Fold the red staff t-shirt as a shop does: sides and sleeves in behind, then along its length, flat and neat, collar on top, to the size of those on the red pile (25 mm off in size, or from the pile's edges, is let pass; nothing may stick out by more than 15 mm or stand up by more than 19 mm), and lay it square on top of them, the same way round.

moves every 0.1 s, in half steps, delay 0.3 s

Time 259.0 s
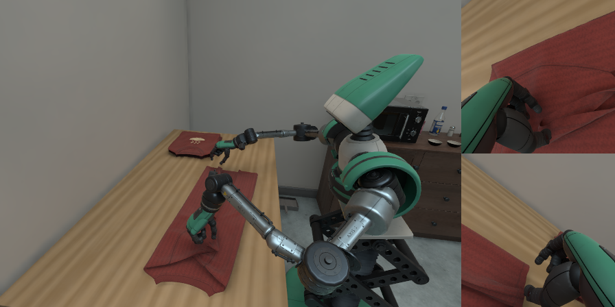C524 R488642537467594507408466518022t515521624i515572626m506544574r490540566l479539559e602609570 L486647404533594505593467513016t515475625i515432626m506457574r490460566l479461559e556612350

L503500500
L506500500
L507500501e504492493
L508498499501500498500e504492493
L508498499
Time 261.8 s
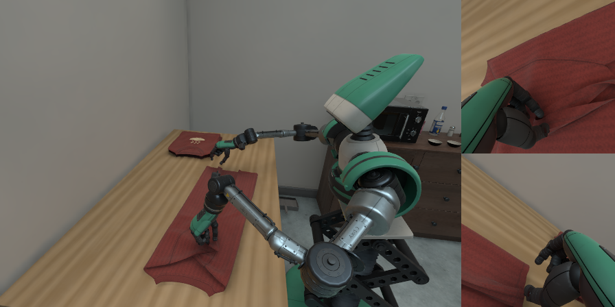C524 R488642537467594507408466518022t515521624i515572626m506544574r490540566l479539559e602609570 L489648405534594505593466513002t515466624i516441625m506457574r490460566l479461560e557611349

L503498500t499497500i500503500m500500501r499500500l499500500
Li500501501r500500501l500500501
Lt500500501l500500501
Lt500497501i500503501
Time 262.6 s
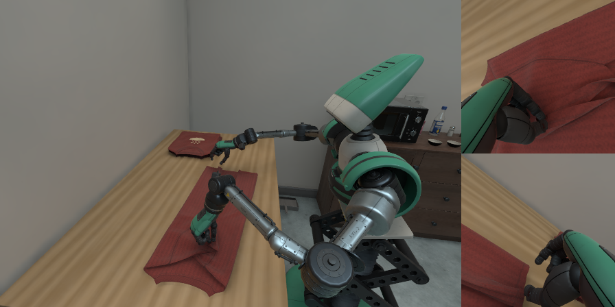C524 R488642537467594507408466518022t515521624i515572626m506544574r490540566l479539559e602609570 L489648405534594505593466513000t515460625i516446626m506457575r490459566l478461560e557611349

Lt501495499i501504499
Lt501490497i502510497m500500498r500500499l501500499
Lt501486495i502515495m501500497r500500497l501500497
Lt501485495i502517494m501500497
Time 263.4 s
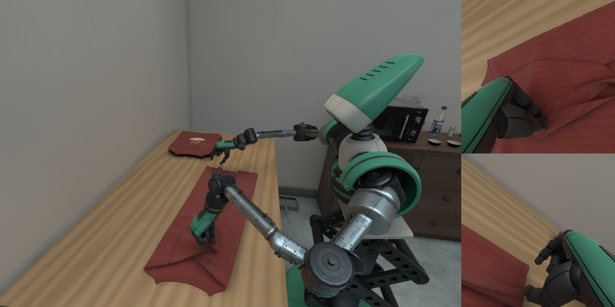C524 R488642537467594507408466518022t515521624i515572626m506544574r490540566l479539559e602609570 L489648405534594505593466513000t514459626i517450625m507457572r490459564l479461557e557611349

L500496503499500502500m500500497r500500497l500500498
L496488507499500504500t502485495m500500497l500500498
L494480513499500507500m500500497r500499497
L492476515499500510500t501495498i498505498m500499499r499499499l500499500
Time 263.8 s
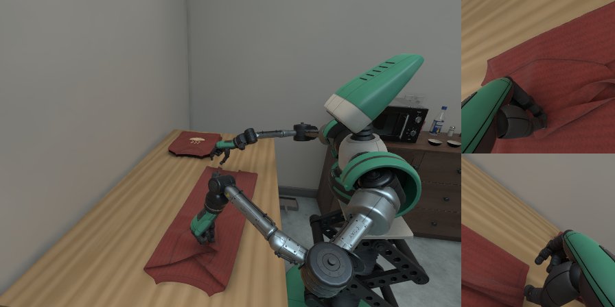C524 R488642537467594507408466518022t515521624i515572626m506544574r490540566l479539559e602609570 L489648405534594505593466513000t514457625i520449626m506457568r490460561l479461554e557611349

L493482520498500511500m500500502r499499502l500499502
L492490525498500511500m500500504r500500503l500500503
L489496530498500511500t501496498i500504498r500500503
L487498536498500514500t501495498i500505498m500500503r500500502l500500502
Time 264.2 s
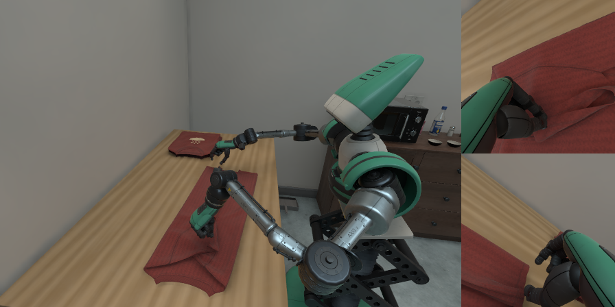C524 R488642537467594507408466518022t515521624i515572626m506544574r490540566l479539559e602609570 L488644407529596504595471513000t514458625i518448626m506456565r490459558l479460553e556611350

L486500541498500514500
L486500543498500514500t501494498i501506499m500500501
L487498545498500514500m500500499r500500499l501500499
L487500545498500514500t501495498
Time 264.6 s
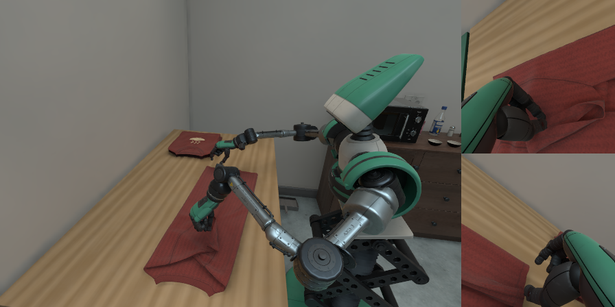C524 R488642537467594507408466518022t515521624i515572626m506544574r490540566l479539559e602609570 L485644414520598503597480513000t514459625i517448626m506456570r490459562l478460556e554612353

L490500542498500514500i501505498m500500498
L491500537498500514500
L494502532498500511500
L495504524501500508500t501495498
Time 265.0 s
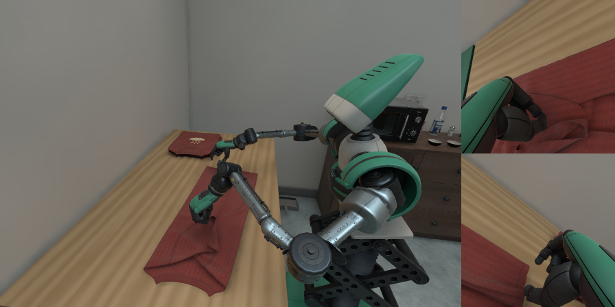C524 R488642537467594507408466518022t515521624i515572626m506544574r490540566l479539559e602609570 L482644423511599501599489514000t514459625i517448626m506456569r490459561l479460555e551614358

L495510517500500506500
L498520511500500506500i501504499
L499526507499500504500
L501528508499500504500
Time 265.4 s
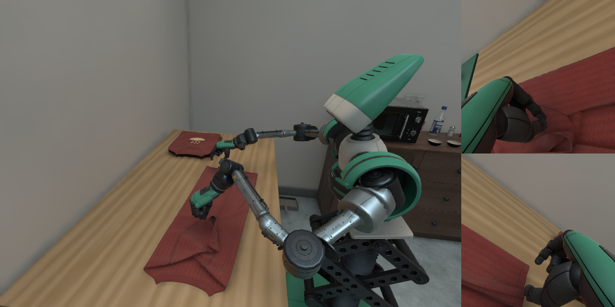C524 R488642537467594507408466518022t515521624i515572626m506544574r490540566l479539559e602609570 L480644429503600500599497513000t514459624i517448625m506456568r490459561l479460555e549615362

L503522505
L509512502t501496498
L513502501e502496491
L517500499
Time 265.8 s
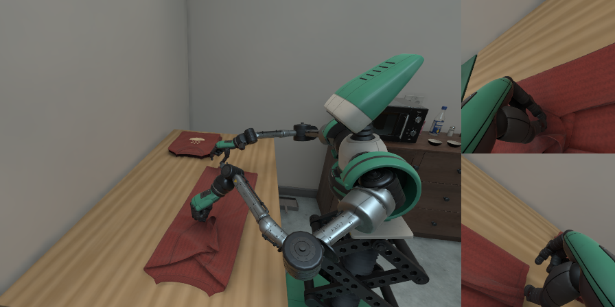C524 R488642537467594507408466518022t515521624i515572626m506544574r490540566l479539559e602609570 L480650431500600500599500514000t514459624i518448626m506456568r490459561l479460555e549617363

L520500499t501492499i501508497
L520500499t501486497i501513495m500500499r500500499l500499499
L520500499t502484496i502514494m500500497r500499497l500499498
L521500497
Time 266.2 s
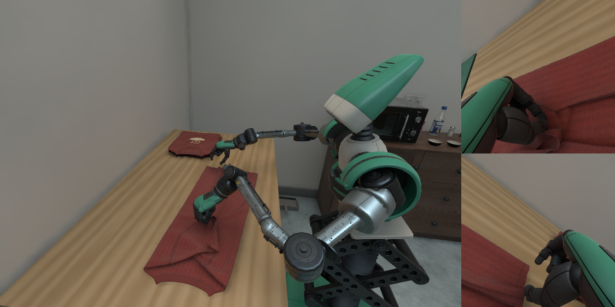C524 R488642537467594507408466518022t515521624i515572626m506544574r490540566l479539559e602609570 L483651431500600500599500513000t514459624i518448626m506456568r490459561l479460555e550617362

L521500497i501515494m500500497r500499497l500499498
L522500496m500499498l500499498
L521500492i496511495m500499498r500499498
L520502486t504490497
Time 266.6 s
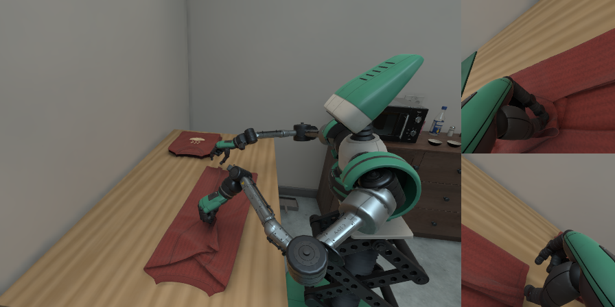C524 R488642537467594507408466518022t515521624i515572626m506544574r490540566l479539559e602609570 L487651431500600500599500513000t514455624i523451625m506456565r490458559l479459553e551618360

L517500480l500500499
L514500481i500509496
L510498479m500500499
L510500479
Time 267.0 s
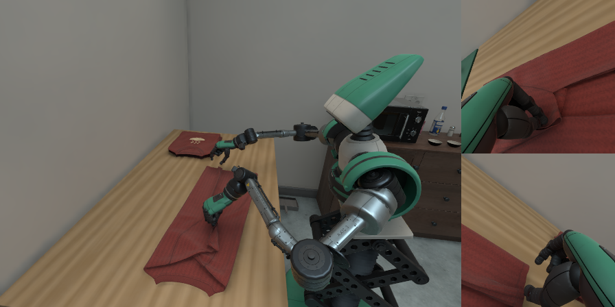C524 R488642537467594507408466518022t515521624i515572626m506544574r490540566l479539559e602609570 L491651429500600500599500514000t509452623i519455624m506455564r490457557l478458552e553618357

L507500480
L506500481
L504498480
L501500480
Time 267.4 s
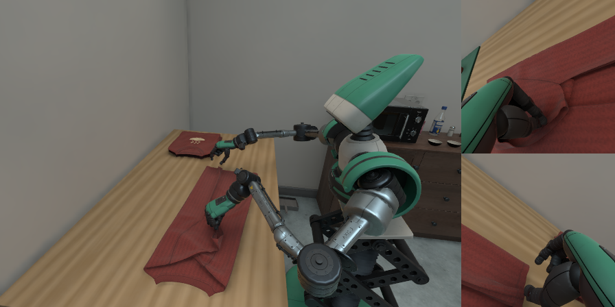C524 R488642537467594507408466518022t515521624i515572626m506544574r490540566l479539559e602609570 L493651424500600500599500514000t508452623i518455624m506455563r490457556l478458551e556617353

L500500482
L500500484
L501498490
L500500494
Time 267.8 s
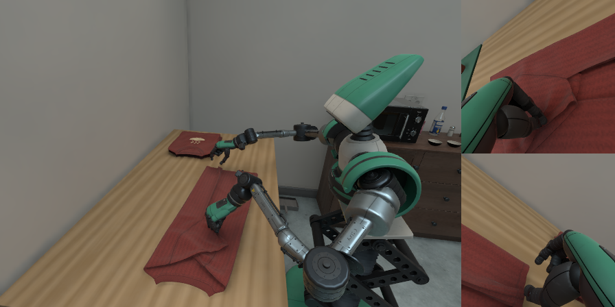C524 R488642537467594507408466518022t515521624i515572626m506544574r490540566l479539559e602609570 L494651421500600500599500514000t508452623i518455624m506455563r490457556l478458551e558616350

hold
hold
hold
R504496501501496498500 L514494502
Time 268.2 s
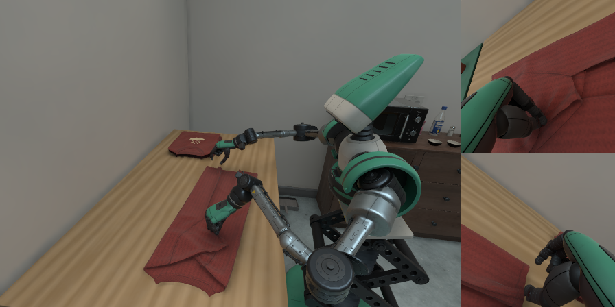C524 R488642537467594507408466518022t515521624i515572626m506544574r490540566l479539559e602609570 L494651419500600500599500513000t508452623i518455624m506455563r490457556l478458551e560615348

R508494499500492497500 L526488504502498501500t508490497
R513492501500490497500 L527478508t508495499i501505498m500501501r500501502l500501501
R514494499501488496500 L525468511t508501500i500498500m500501504r500503504l500501503
R514494499502488494500 L522460514t507511501i498489501m500501506r500502506l501503506e488488505
R514492499501486493500 L521456516t507506501i499493502l501502507e485486508
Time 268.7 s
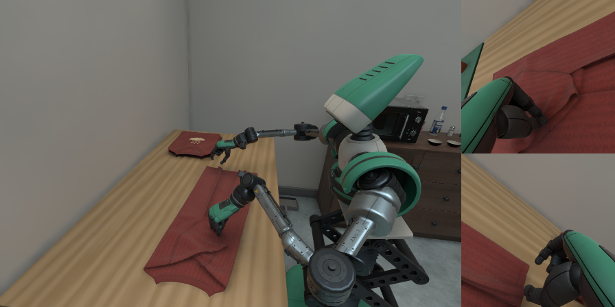C524 R489641537467594506407467515022t515521624i515572626m506544574r490540566l479539559e603609571 L497650419499600500599500514000t508452623i518455624m506455563r490457556l478458551e560615347

R515492498500486494500 L522466517t507511502i498488502m500500506r500500503l501501505
R517490499500484494500 L524478521498500499500t506506502i498492502m500500505r500500502
R520492499501484493500 L529488525t502507501i498494500m500501504r500500502l500500501
R518490497502482494500 L532490528t500502500i499498500m500500502r500500502l500500501
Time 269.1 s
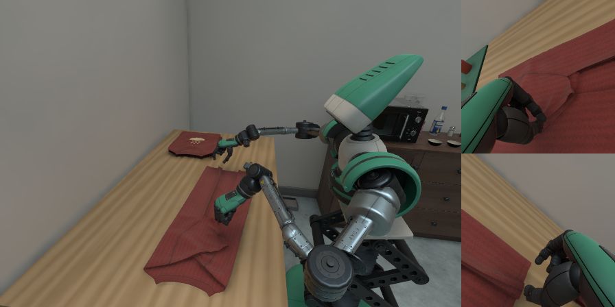C524 R492640537471596504405471506022t515521624i515572626m506544574r490540566l479539559e605607572 L501642422499600501599501514000t511459623i517448625m506456569r490459562l479461557e558613348

R518492497501482493500 L535490530t501504500i500496500r500500502
R520492499501482493500 L535490533t501501500i500498500
R520492499502480491500 L535492536500498500500t500504500i499496500
R521492497502480491500 L538492539t500502500i500498500m500501500
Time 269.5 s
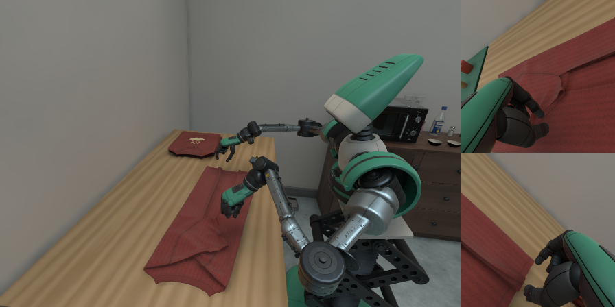C524 R496638537474597502404474494022t515521624i515572626m506544574r490540566l479539559e608604574 L507639427500600500599500514001t515465625i516442626m506456574r490460565l478461559e556614352

R521494497501480493500 L540492543498496499500t500504500i500496500e469492539
R521494497501480493500 L541492544t500502500i500498500e464474538
R521494500502480491500 L541494547499496502500t500503500i499496500e463472542
R520492499502480491500 L543494548i499498500e465464546
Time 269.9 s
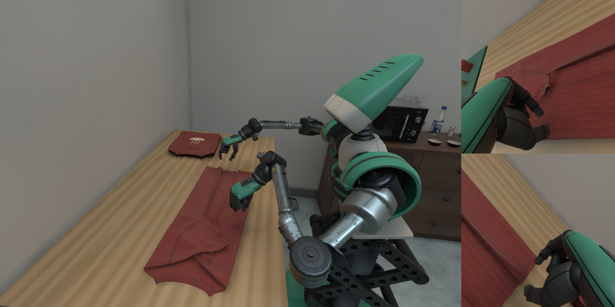C524 R500637536480598500404480481022t515521624i515572626m506544574r490540566l479539559e610602575 L514637435500600500599500516006t515468625i516439625m506456574r490460566l478461560e552616358

R521494497502480491500 L543494551500496500500t500503500i499497500e461448548
R521494497501482493500 L545494552i500498500e462434552
R521498497499482492500 L545496555498496499500t500503500i500497500e464434559
R520496499501482493500 L545494555500496500500e471438567
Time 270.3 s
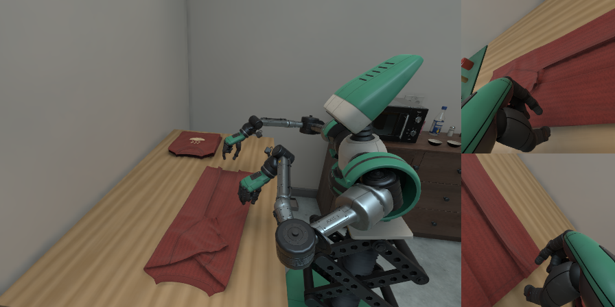C524 R504636536485599499407485467022t515521624i515572626m506544574r490540566l479539559e612600576 L523636445499600500598501518010t515471625i515435625m506457574r490460566l478461560e545611366

R520498499502482491500 L545496555500496500500t500502500i500497500e475444571
R518498497502482491500 L545498555500496500500e481452574
R517496496501482493500 L543498557501496498500t501502500i500498500e488458577
R517496496500482494500 L542496555501496498500t500502500i499498500e495462575
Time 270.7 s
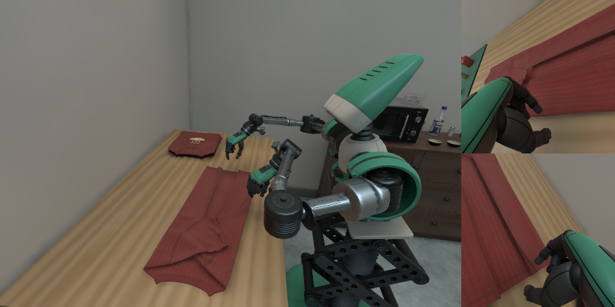C524 R509635535490599499411491455022t515521624i515572626m506544574r490540566l479539559e613599576 L532635457499600500598501521015t515474625i515433625m506457574r490460566l478461560e537598378

R517498499500484494500 L540498554t500502500e501458575
R517498499502486494500 L540498554500498500500t500502500i500498500e505450573
R515500498502488494500 L537498551500498500500t500502500i500498500e507456568
R513498498501488496500 L534498546500498500500t500502500e513458564
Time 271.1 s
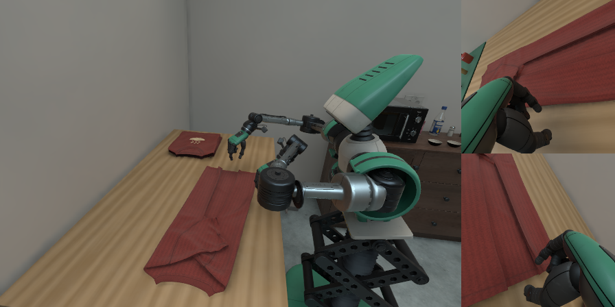C524 R512635535495600499417495444022t515521624i515572626m506544574r490540566l479539559e613599576 L541635468500600500597500524017t515476625i515430625m506457574r490460566l478461560e534589394

R510500498501490496500 L531500543e514462554
R510498498501490496500 L527498536500498500500i500499500e516464549
L517498523e511480530
Le505492512
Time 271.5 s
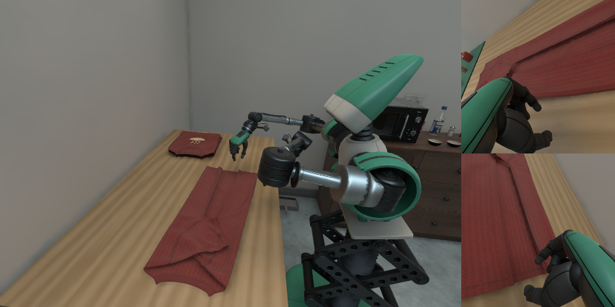C524 R515635535498600500422499437022t515521624i515572626m506544574r490540566l479539559e613599576 L548635479499600500597501525020t515478625i515428625m506457574r490460566l478461560e536580408

hold
hold
hold
B500497503
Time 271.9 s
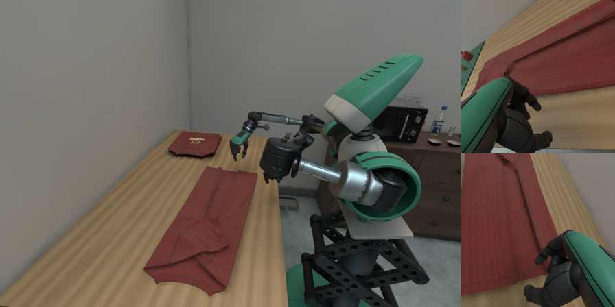C524 R516635534500600500424500435022t515521624i515572626m506544574r490540566l479539559e612599576 L551635483499600500597501526021t515478625i515428625m506457574r490460566l478461560e538575415

B499491508
B499484514
B499478520
B499472526
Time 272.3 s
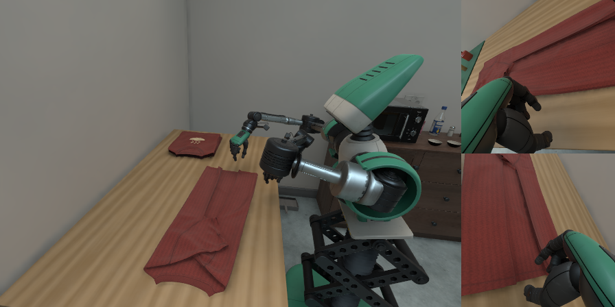C524 R516635534500600500425500434022t515521624i515572626m506544574r490540566l479539559e612599576 L551635483499600500596501527021t515478625i515428625m506457574r490460566l478461560e538575415

B498466532
B499460537
B499455542
B499450546
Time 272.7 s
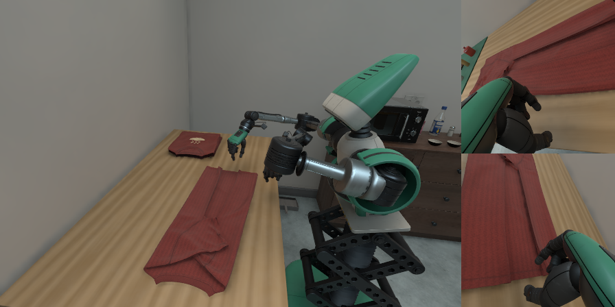C524 R513635536500600500429500430022t515521624i515572626m506544574r490540566l479539559e607599583 L551635487500600500595500532021t515478625i515428625m506457574r490460566l478461560e542575418

B498446550
B499443552
B499441555
L500500500 B499439556
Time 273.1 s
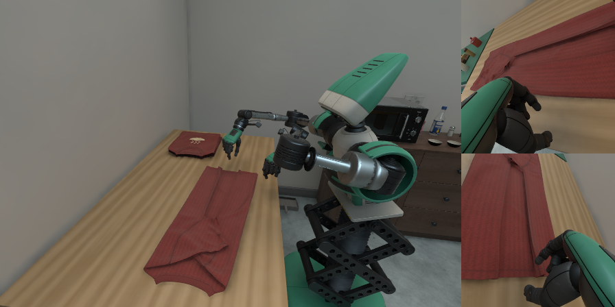C524 R507635539500600500438500422022t515521624i515572626m506544574r490540566l479539559e595599596 L551635495499600500590500544021t515478625i515428625m506457574r490460566l478461560e550575425

B499438558
B499437558
B499437558
B499439556
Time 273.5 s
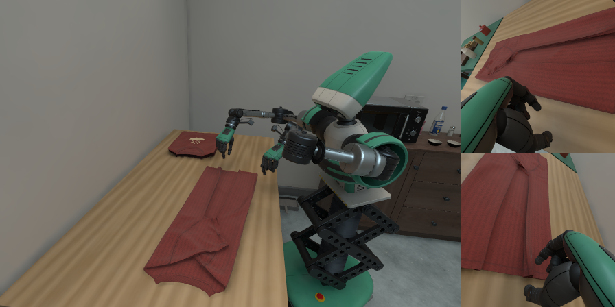C524 R499635542500600500451500413022t515521624i515572626m506544574r490540566l479539559e577599611 L549635505500600500582500557021t515478625i515428625m506457574r490460566l478461560e559575435

B499441555
B499443552
B499446549
B499451546
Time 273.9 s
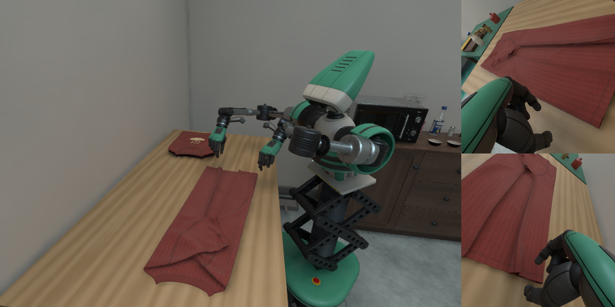C524 R490635543500600500466500406022t515521624i515572626m506544574r490540566l479539559e556599624 L546635515500600500572501570021t515478625i515428625m506457574r490460566l478461560e566575447

B498455542
B498460537
B499465532
B499472526
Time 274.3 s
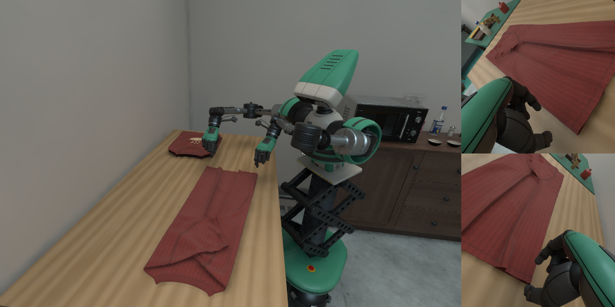C524 R482635543500600500479500402022t515521624i515572626m506544574r490540566l479539559e536599633 L541635523500600499561501579021t515478625i515428625m506457574r490460566l478461560e571575459

B499478520
B499485514
B499491509
hold
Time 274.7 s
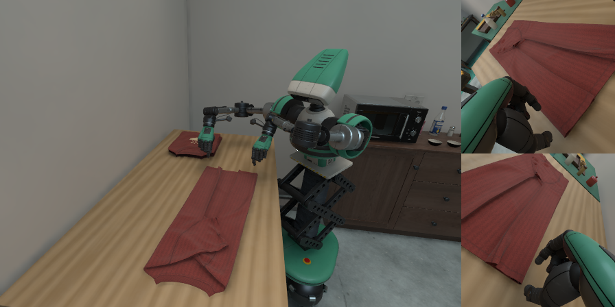C524 R477635542500600500487500401022t515521624i515572626m506544574r490540566l479539559e522599637 L538635527500600499554501584021t515478625i515428625m506457574r490460566l478461560e573575467

hold
hold
R500500500
hold
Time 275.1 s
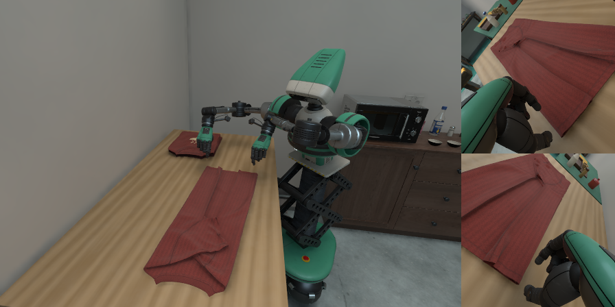C524 R476635542500600500490500401022t515521624i515572626m506544574r490540566l479539559e518599637 L537635528500600500552501585021t515478625i515428625m506457574r490460566l478461560e574575470

hold
hold
R502502494 L501500498e502492501
R504506490t501501500 L500502500e502484504
